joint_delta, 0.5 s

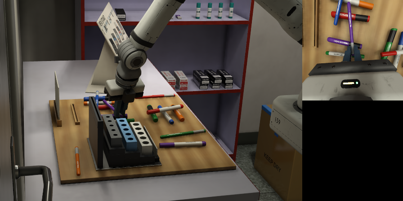R joints 26 48 101 -41 24 -91, 568 -310 40, 8 -33 -94, -98 -21 0, 9. Torso joints 554. Base. Camera 865 1089 630, -26 -90 -36, -97 26 4

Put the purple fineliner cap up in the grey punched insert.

R510449546531428594491 B500500500
